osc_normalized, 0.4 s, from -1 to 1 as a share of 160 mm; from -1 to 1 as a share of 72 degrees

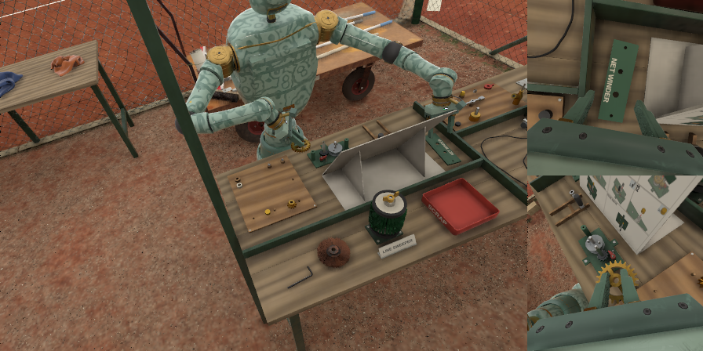R 452 -87 126, 27 54 -80, 90 -44 0, 20. L 626 439 52, 30 -6 -95, -18 -98 0, 71. Base. Camera 1354 -482 1025, -66 16 -73, 39 91 -15

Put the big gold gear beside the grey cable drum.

[0.043, 0.559, 0.061, 0.004, 0.002, 0.006, 0.81, 0.000, 0.000, 0.000, 0.000, 0.000, 0.000, -0.29, 0.000, 0.000, 0.000]
